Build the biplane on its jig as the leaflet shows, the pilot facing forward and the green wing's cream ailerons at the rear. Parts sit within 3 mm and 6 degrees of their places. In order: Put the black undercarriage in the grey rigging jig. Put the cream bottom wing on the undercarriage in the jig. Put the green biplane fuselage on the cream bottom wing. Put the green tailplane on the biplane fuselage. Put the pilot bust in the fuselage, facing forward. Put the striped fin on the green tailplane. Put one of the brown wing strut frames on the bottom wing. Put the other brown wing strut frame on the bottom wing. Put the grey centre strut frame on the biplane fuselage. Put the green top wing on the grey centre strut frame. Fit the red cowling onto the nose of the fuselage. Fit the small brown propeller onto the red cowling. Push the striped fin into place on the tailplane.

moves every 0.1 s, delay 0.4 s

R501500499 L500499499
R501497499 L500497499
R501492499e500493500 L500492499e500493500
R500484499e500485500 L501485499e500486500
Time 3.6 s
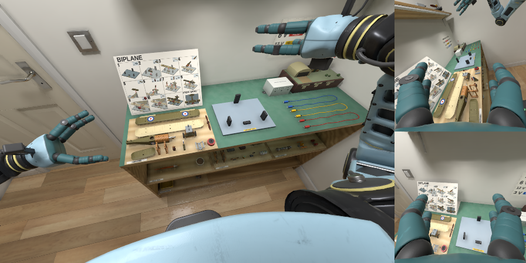C555 R552534344461529587592505540112t519434631i519566631m481566631r481434631e609583279 L427581302588507547540542419112t519566631i519434631m481434631r481566631e375544208 E486555

R500477499e500477500 L501477499e500478500
R500470498e502470501 L501470499e500473500
R501467498e503467502 L501467499e500470499
R501469499e502470501 L501469499e500472500
R501471499e501472501 L501471499e500473500
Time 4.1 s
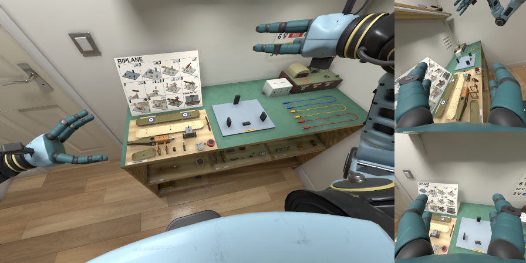C555 R552534344461529587592505540112t519434631i519566631m481566631r481434631e609583279 L427581302588507547540542419112t519566631i519434631m481434631r481566631e375544208 E486555

R500473499e500474500 L500473499e500474500
R500473499e500473500 L500473499e500473500
R500474498e499475499 L500474498e500474500
R501472498e500473500 L501472498e500473500
R501473498e500474500 L501473499e500474500
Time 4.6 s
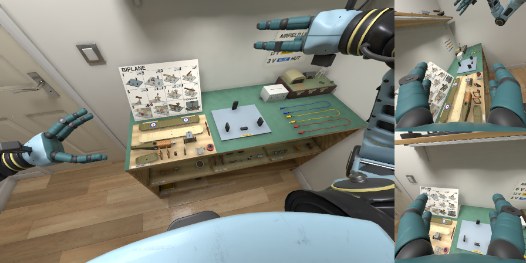C555 R552532344461529587592505540112t519434631i519566631m481566631r481434631e610582279 L427580302588507547540542419112t519566631i519434631m481434631r481566631e375544207 E486555

R501475499e500475500 L501475499e500475501
R500480499e498481498 L500480499e499479502
R500486499e497488497 L500486499e499484502
hold
hold
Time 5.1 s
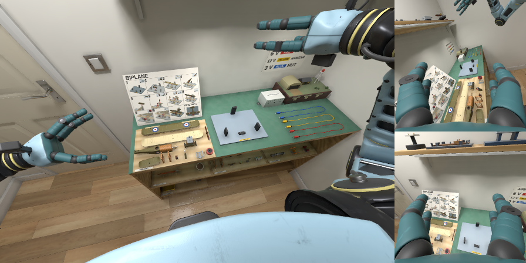C555 R552532344461529587592505540112t519434631i519566631m481566631r481434631e610581279 L427580302588507547540542419112t519566631i519434631m481434631r481566631e375543207 E486555

R501499499
hold
hold
B501498500
B503492500
B506483499
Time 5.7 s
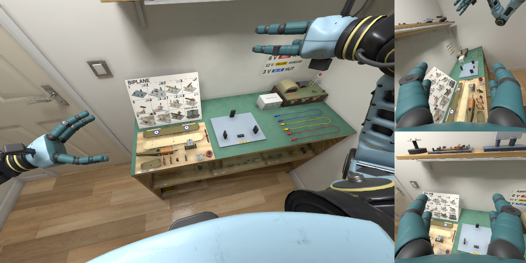C555 R552534344461529587592505540112t519434631i519566631m481566631r481434631e609583279 L427582302588507547540542419112t519566631i519434631m481434631r481566631e375544208 E486555

B510473499
B514465499
B516457499
B519450498
B521445498
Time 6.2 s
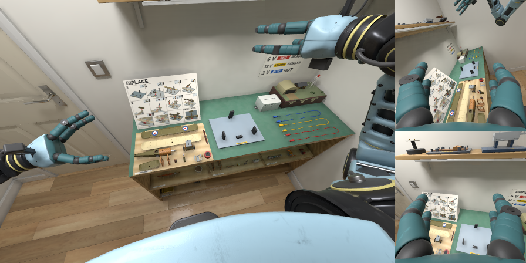C555 R552534344461529587592505540112t519434631i519566631m481566631r481434631e611583280 L427582303588507547540542419112t519566631i519434631m481434631r481566631e377544209 E486555

B523441498
B523437498
B524435497
B524435497
B524436498
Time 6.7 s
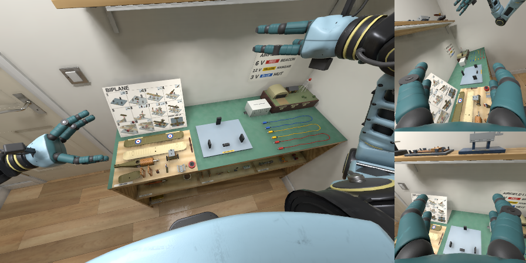C555 R552534344461529587592505540112t519434631i519566631m481566631r481434631e610583279 L427581303588507547540542419112t519566631i519434631m481434631r481566631e375544208 E486555

B524438498
B523441498
B520446498
B518452498
B516459498
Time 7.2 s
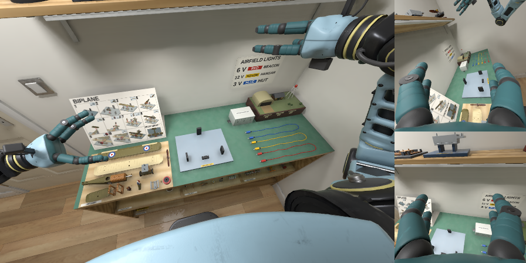C555 R552534344461529587592505540112t519434631i519566631m481566631r481434631e609583278 L427581302588507547540542419112t519566631i519434631m481434631r481566631e374544208 E486555

B513467499
B509476500
B505485500
B502493500
hold
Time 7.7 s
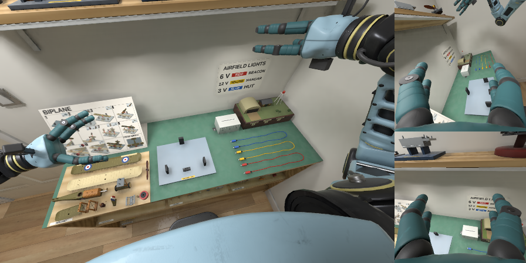C555 R551534344460529587592506540112t519434631i519566631m481566631r481434631e608583278 L426581302588507547540542419112t519566631i519434631m481434631r481566631e374544207 E486555

hold
hold
hold
hold
hold
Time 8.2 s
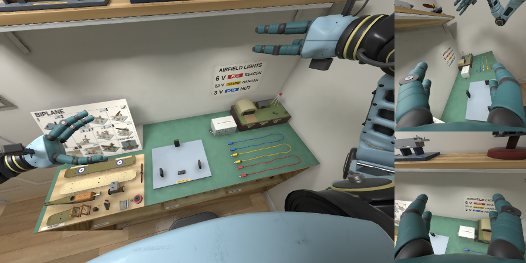C555 R552534344461529587592505540112t519434631i519566631m481566631r481434631e609583279 L427581302588507547540542419112t519566631i519434631m481434631r481566631e375544208 E486555

hold
hold
hold
hold
hold
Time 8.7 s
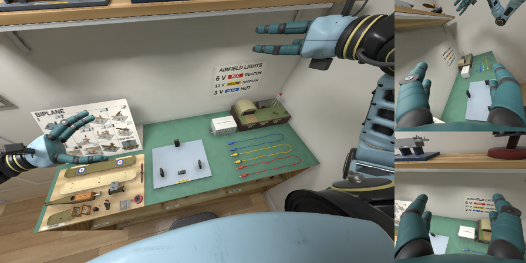C555 R552534344461529587592505540112t519434631i519566631m481566631r481434631e609583279 L427581302588507547540542419112t519566631i519434631m481434631r481566631e375544208 E486555

E502500
E518499
E547497
E582496
E611494
E626493
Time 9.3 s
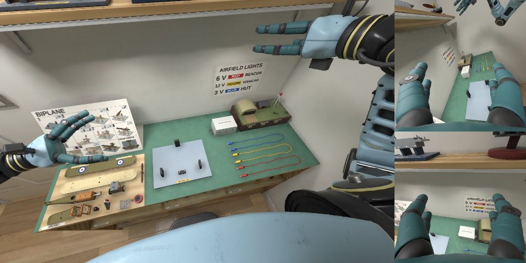C555 R553534343462529588592505538112t519434631i519566631m481566631r481434631e610583277 L428581304589507545539542418112t519566631i519434631m481434631r481566631e374544210 E487554

E625493
E606494
E573496
hold
hold
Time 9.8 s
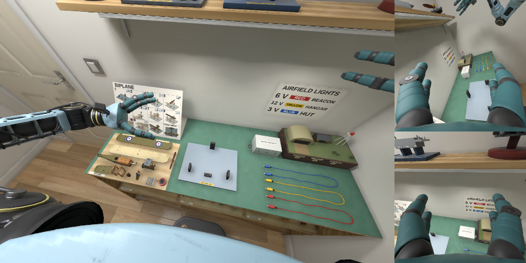C553 R604535299513529595599505485112t519434631i519566631m481566631r481434631e618584213 L476582330600507493491542410112t519566631i519434631m481434631r481566631e381545277 E518553

hold
hold
hold
hold
hold
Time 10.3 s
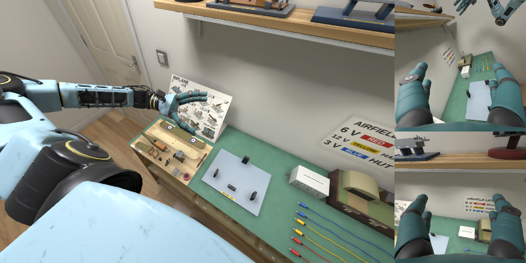C552 R618535271536529588592505461112t519434631i519566631m481566631r481434631e610584184 L501582333595507468468542415112t519566631i519434631m481434631r481566631e397545305 E533552

L501500499
L506504499499498501500
L514510500497495502500
L523518502495491504500
L531525503492487505500
L535532505490482507500
Re500499500 L535538507487476508500e506533506
L529543510484471510500e504539499
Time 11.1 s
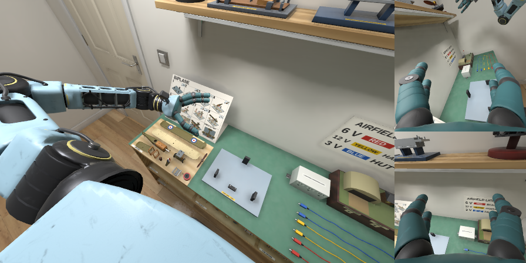C552 R618535271536529588592505461112t519434631i519566631m481566631r481434631e610584184 L506585333596508472472539412112t519566631i519434631m481434631r481566631e398548307 E533552

L517549514481465512500e500543490
L501552519479461515500
L482555521478458517500e494543471
L463558520478457519500
L445557518479456520500
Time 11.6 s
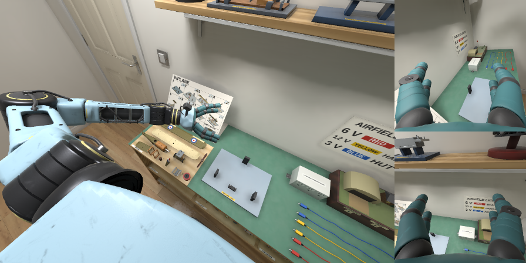C552 R618535271536529588592505461112t519434631i519566631m481566631r481434631e610584184 L520602338598517504501518402112t519566631i519434631m481434631r481566631e400563308 E533552

L433553513480458521500e487523455
L428547506482461521500e488516457
L430539500485467519500e490510462
L440529496488474516500e492505469
L457519495492482512500e495503479
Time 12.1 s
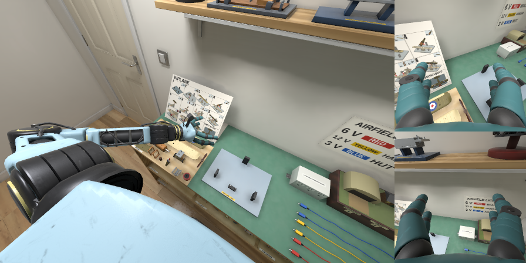C552 R618535271536529588592505461112t519434631i519566631m481566631r481434631e610584184 L504626348573549548556496417112t519566631i519434631m481434631r481566631e396577294 E533552

L476510496
L489504498498495504500
hold
L499500500500499501500
hold
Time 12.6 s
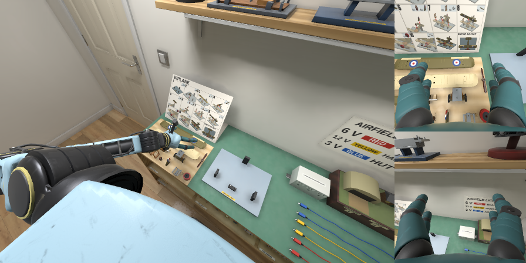C552 R618535271536529588592505461112t519434631i519566631m481566631r481434631e610584184 L481639347542570558582499442112t519566631i519434631m481434631r481566631e393580282 E533552

hold
L497503495t500492500i500508500m500508500r500492500
L494508492t500488500i500512500m500512500r500488500
L492519489t500489500i500511500m500511500r500489500
L491528489t500489500i500511500m500511500r500489500
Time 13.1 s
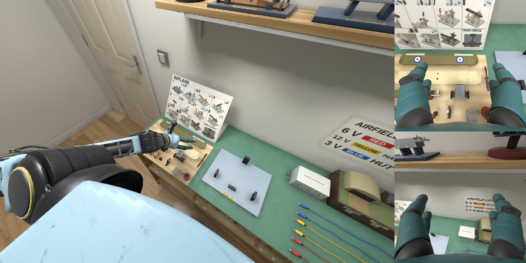C552 R618535271536529588592505461112t519434631i519566631m481566631r481434631e610584184 L480639348540571558583500444112t519566631i519434631m481434631r481566631e393580282 E533552

L492532489t500489500i500511500m500511500r500489500e505513485
L493531491t500489500i500511500m500511500r500489500e505512488
L495526493t500489500i500511500m500511500r500489500e505511491
L497520496t500489500i500511500m500511500r500489500e505510494
L499514498t500489500i500511500m500511500r500489500e504507497
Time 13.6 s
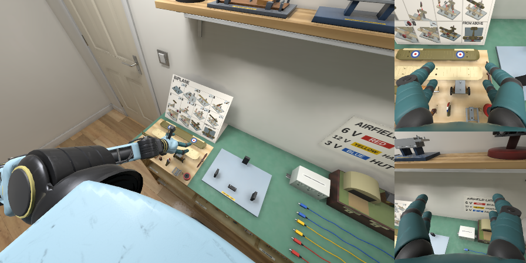C552 R618535271536529588592505461112t519434631i519566631m481566631r481434631e610584184 L478648344540571559583500444082t519548631i519450632m481450632r481550631e393583276 E533552

L499511499t500495500i500511500m500511500r500489500
L500508499t500495500i500505500m500505500r500495500
L500505499t500499499i500501499m500501499r500499499
L500502499t500494499i500507499m500507499r500493499
Lt500499500i500501500m500501500r500499500
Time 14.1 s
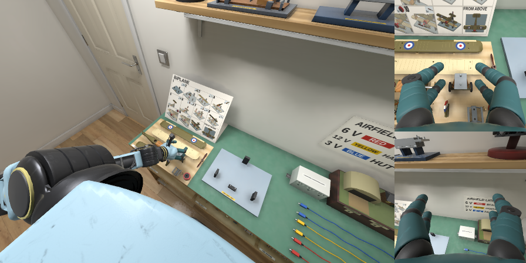C552 R618535271536529588592505461112t519434631i519566631m481566631r481434631e610584184 L476656343540571559583500444050t519532631i519466632m481466632r481534632e395587273 E533552

Lt500495500i500508499m500508499r500492499
Lt500501500i500499500m500499500r500501500
Li500499500m500499500r500501500
hold
hold
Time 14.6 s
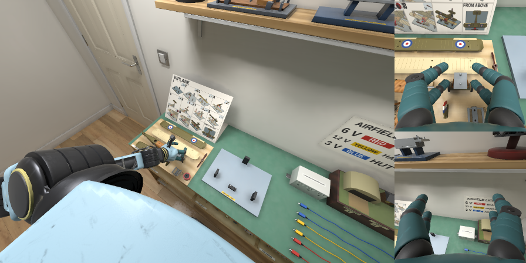C552 R618535271536529588592505461112t519434631i519566631m481566631r481434631e610584184 L477658342540571558583500444038t519527631i519473631m481473631r481527631e396588273 E533552

hold
L499499499
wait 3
L499505499
L500510499
L500515499
L500517499
L499515499
L499512499
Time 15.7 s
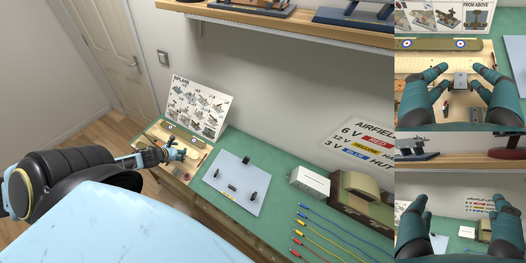C552 R618535271536529588592505461112t519434631i519566631m481566631r481434631e610584184 L476659342540571558583500444042t519529631i519471631m481471631r481529631e396589272 E533552

hold
hold
hold
hold
L500500499t500496500i500505500m500505500r500495500
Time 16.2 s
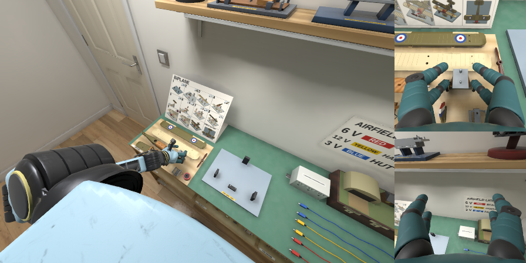C552 R618535271536529588592505461112t519434631i519566631m481566631r481434631e610584184 L476665342540571558583500444042t519529631i519471631m481471631r481529631e398592271 E533552

hold
Lt500495500i500505500m500505500r500495500
Lt500496500i500505500m500505500r500495500
Lt500496500r500496500
Li500504499m500504499r500496499
Lt500497499i500505498m500506498r500494498
Lt500496499i500506498m500508498r500492498
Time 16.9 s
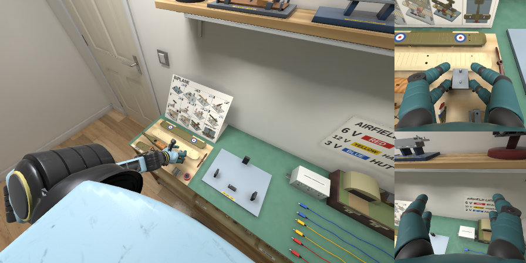C552 R618535271536529588592505461112t519434631i519566631m481566631r481434631e610584184 L476665342540571558583500444033t519525631i519476631m481476631r481524631e399592271 E533552

Li500505499
hold
hold
Lt500503501i500495502m500501500r500498500
Lm500502500
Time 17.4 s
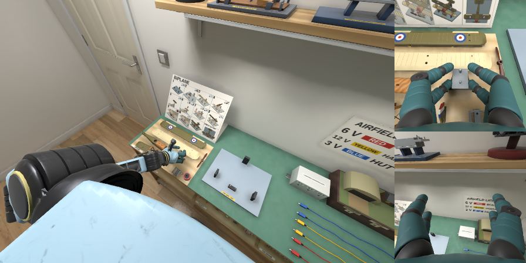C552 R618535271536529588592505461112t519434631i519566631m481566631r481434631e610584184 L476665342540571558583500444020t519519630i519483629m481478631r481522631e399592271 E533552

Lt500502501
Lm500503500r500497500
L499498499
L499496499m500504500r500496500
L499494499
L499492500r500495499
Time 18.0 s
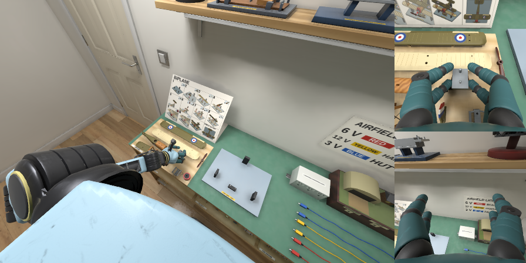C552 R618535271536529588592505461112t519434631i519566631m481566631r481434631e610584184 L476665342540571558583500444025t519521631i519480631m481477631r481523631e399592271 E533552

L500492500m500505499
L500493500
Lr500495499
L499497499m500506498
Lr500494498
